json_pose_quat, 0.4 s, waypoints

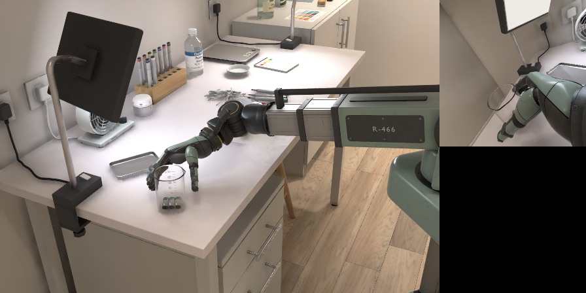R 601 -263 58, 44 75 -50, 86 -50 0, 92, tips 15 -7 125, 21 99 126, 4 101 126, -12 101 122. Camera 760 698 687, -24 -84 -48, -96 29 -3
{"arm": {"position": [0.601, -0.263, 0.058], "rotation": [0.250, -0.750, -0.432, -0.434], "gripper": 0.092, "thumb": [0.015, -0.007, 0.125], "index": [0.021, 0.099, 0.126], "middle": [0.004, 0.101, 0.126], "ring": [-0.012, 0.101, 0.122]}}

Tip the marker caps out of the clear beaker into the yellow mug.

{"arm": {"position": [0.602, -0.263, 0.059], "gripper": 0.078, "thumb": [0.015, 0.000, 0.125], "index": [0.021, 0.092, 0.126], "middle": [0.004, 0.093, 0.126], "ring": [-0.012, 0.094, 0.122]}}
